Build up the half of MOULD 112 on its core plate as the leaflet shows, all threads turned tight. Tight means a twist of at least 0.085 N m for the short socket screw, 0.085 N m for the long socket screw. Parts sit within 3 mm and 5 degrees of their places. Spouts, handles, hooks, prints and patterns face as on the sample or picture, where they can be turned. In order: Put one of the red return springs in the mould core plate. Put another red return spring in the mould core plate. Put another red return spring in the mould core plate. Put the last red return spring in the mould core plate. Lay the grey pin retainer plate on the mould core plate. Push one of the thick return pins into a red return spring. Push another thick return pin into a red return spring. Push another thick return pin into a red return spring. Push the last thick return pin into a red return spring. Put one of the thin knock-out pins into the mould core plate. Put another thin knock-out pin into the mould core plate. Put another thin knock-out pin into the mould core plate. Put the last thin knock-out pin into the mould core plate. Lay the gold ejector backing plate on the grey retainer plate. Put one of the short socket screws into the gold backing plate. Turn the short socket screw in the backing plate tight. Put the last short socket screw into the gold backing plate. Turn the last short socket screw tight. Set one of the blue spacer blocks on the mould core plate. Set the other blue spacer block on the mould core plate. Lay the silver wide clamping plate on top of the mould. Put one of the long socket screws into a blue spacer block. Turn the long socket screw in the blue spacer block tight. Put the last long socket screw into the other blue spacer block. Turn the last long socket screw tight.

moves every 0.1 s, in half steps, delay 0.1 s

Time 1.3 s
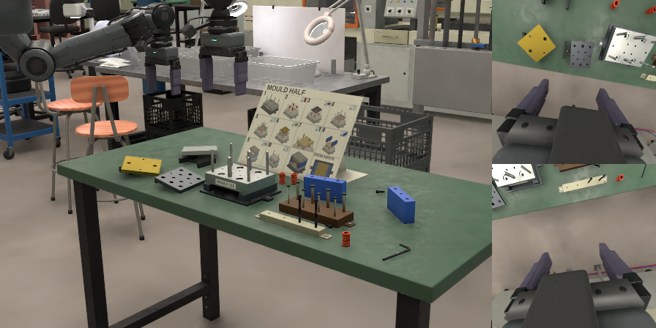C517 R486566612500600500574500433094e460466549 L438584714500600500574500433094e355557696

hold
R500496500 L500496500
R500484500e500484500 L500484500e500484500
R500468500e500468500 L500468500e500466500
R502456500e500458500 L502456500e500456500
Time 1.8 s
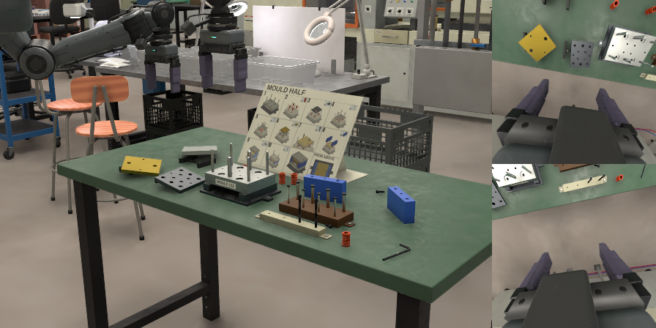C517 R486563612500600500574500433094e460465549 L437581714500600500574500433094e355556696

R500450500e498454500 L500448500e502456502
R500450500e496454499 L500450500e502458502
R500458500e498460500 L500458500e500460500
R498464500e500462500 L500464500e500460498
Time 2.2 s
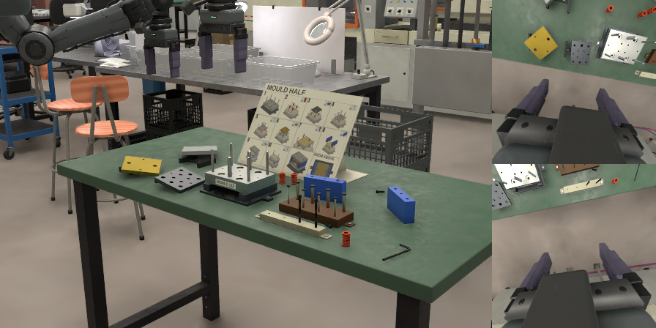C517 R486552612500600500574500433094e460455549 L438571714500600500574500433094e355546697

R500462500e500460500 L500462500e500460500
R500462500e500460500 L500462500e500460500
R500460500e500460500 L500460500e500460500
R500462500e500462500 L500462500e500460498
